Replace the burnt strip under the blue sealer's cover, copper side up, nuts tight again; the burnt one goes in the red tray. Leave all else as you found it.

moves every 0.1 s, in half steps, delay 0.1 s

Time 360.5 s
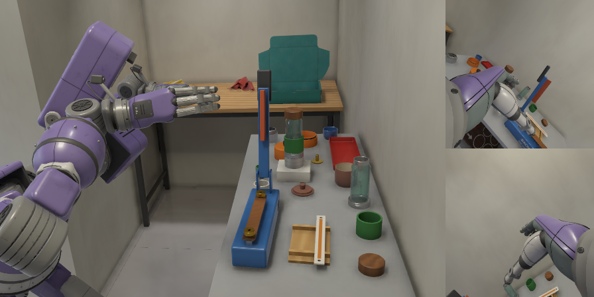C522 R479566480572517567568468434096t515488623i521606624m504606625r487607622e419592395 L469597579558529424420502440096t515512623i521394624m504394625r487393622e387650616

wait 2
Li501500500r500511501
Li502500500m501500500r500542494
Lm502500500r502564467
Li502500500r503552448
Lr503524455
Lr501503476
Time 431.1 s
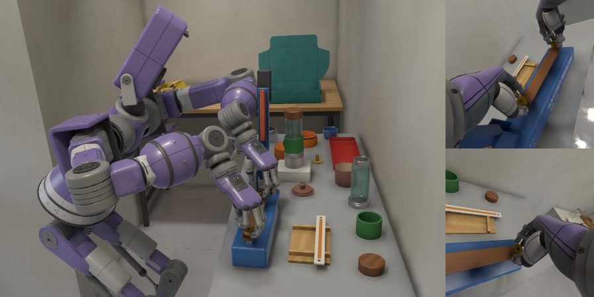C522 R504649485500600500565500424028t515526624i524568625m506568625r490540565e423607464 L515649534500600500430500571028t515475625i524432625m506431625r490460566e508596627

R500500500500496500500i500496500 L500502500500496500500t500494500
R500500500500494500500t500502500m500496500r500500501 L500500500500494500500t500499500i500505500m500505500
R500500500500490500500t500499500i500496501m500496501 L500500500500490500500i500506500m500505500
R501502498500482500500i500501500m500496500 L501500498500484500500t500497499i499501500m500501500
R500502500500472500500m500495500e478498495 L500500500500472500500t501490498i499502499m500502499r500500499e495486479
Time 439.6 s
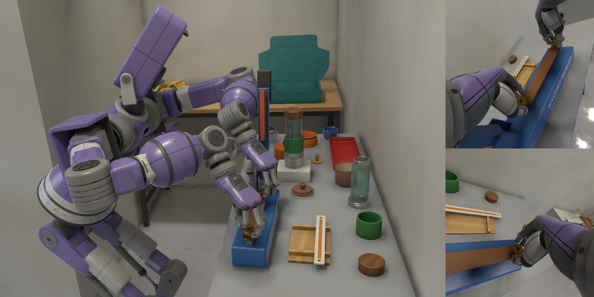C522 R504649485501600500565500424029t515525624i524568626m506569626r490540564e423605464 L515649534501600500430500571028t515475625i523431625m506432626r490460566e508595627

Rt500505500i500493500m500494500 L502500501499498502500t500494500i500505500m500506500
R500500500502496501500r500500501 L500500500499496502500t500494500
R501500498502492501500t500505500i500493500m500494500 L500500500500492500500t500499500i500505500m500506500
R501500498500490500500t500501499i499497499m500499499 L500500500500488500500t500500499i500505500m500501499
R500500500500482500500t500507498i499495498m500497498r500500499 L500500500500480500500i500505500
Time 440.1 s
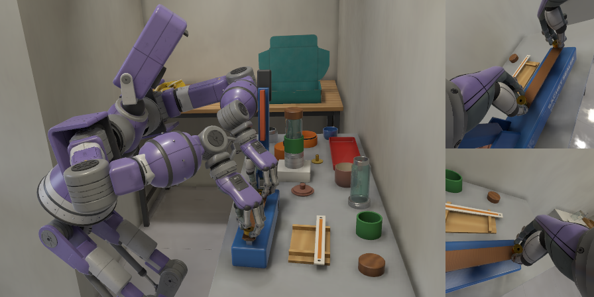C522 R504649485500600500568500427022t515527625i524563627m506563626r490540566e422605464 L515649534500600500427500568022t515474625i523436625m506437626r490460566e508595626

R500500500500470500500t501513497i499493498m500496498r500500497 L500500500500472500500t500495499i500501500m500503499
R498500499500446500500t501517496i499492498m500494498 L500502500503448499500t501489498i499502499m500505499r500500499
R498500499500418500500i499492498r500500497e443506488 L500502500502418501500t502485497i499503498m500507498r500500497e485484429
R498500499500404500500i498491497m500494498r500500497 L501500498500404500500t502487497i499505498
R500500500501400498500t499515496 L501500498501400498500t502486496i499506498m500507497r500500497e474494410
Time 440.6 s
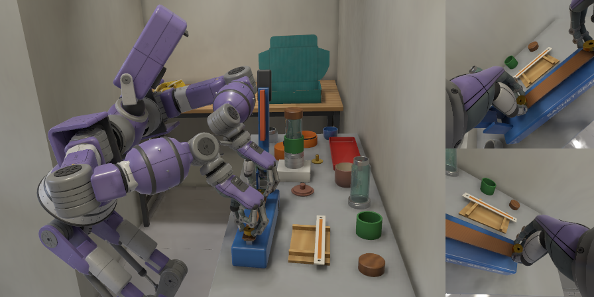C522 R504649485499600500595501468019t516529624i524563626m506563625r490540563e414607462 L515649534499600500403499525020t514472625i524437625m506437626r490460564e506593617

R501500498503402499500t499514496i498490497r500500497 L501500498501402498500t502484496m499508497r500500497
R499500497502402501500 L498500499501402498500t503483495i499506498e464494416
R501502498500402500500r500501497 L501500498500402500500r500499497
R500500500501400498500 L501500498500400500500i499507498m500508497r500499497
R500500500503408499500 L501500498500410500500e465516432
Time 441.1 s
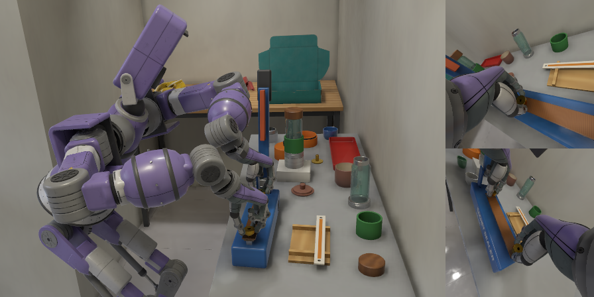C522 R504649485500600499583501556019t516529624i524563626m506563625r490541558e412609461 L515649534500600500422500438019t515471624i524437625m506438626r490459560e499593595

R500500500503446499500r500501498 L501500498500450500500t502484496r500499497
R500500500500480500500 L501498498500482500500
hold
Rr500501499 L501500498
Rt499509497i499494498m500496498 Lt502490498i499505499m500506498r500499500
R500500500500504500500t500502500i500498500m500499500 L501500498500504500500t500498500i500501500m500501500r500499500
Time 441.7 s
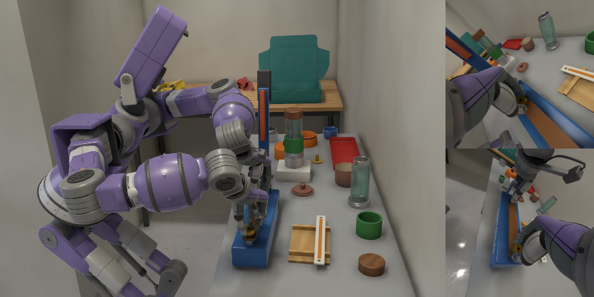C522 R504649485500600500560500580019t516529624i524563626m506563625r490542556e420611463 L515649534500600500446500416019t514471625i524437625m506437626r490458556e494595586

R500500500500514500500t500499500i500501500m500501500r500499501 L501500498500514500500t500501500i500499500m500499500r500500501
R499500497500528500500t500499500i500502500m500502500 L500500500500530500500t500501500i500499500m500499500r500501500
R499502497500546500500t500499500i500502500m500502500 L500502500500548500500t500502500i500498500m500498500
R500502500499570502500t500498500i500502500m500502500e456488493 L500502500500570500500t500502500i500497500m500498500e527492548
R500500500500588500500t500497500i499503500m500503500 L500500500499586502500t500504499i500497499m500496499
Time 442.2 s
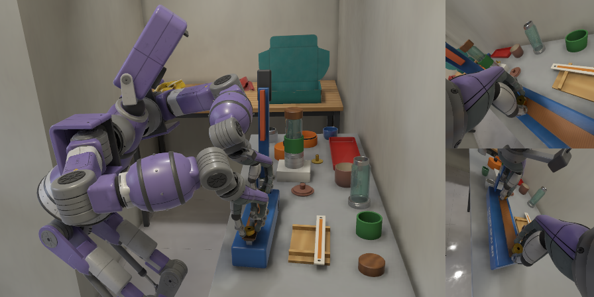C522 R504649485500600500579500561024t516527625i525566626m507566626r490542557e415611462 L515649534500600500425500434024t514474625i524435626m506434626r490458556e496593590

R500498500500596500500t500498500 L500500500499594502500e529480574
R499500502500596500500 L500500500500594500500t500501500i500499500r500501504
R502500501500598500500i500502499r500499504 L500500500500598500500t501499500r500501505
R502500501501602498500t500501500i500501499r500499505 L500500500499602502500r500502506
R502498501501608498500r500499506e557482512 L501500503499604502500m500501500r500501506
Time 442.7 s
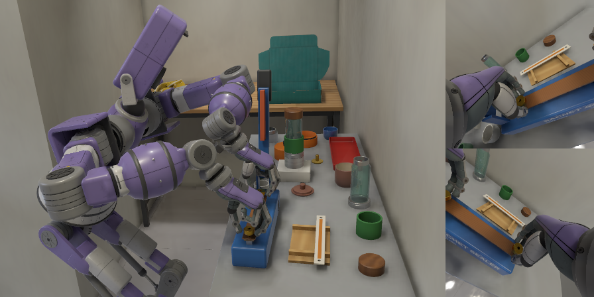C522 R504649485499600500597501476029t516524625i524569626m507569626r490541559e410608461 L515649534500600501402500519029t514476624i524432625m506431625r490459560e504591610

R501498498500604500500i500499500r500500505 L501500503499600502500i500499500
R501500498497570501500r500500504 L500500500497568501500t500499500
R500502500497530501500r500500503 L503500499497528501500
Rt499500500 Lr500500501
hold
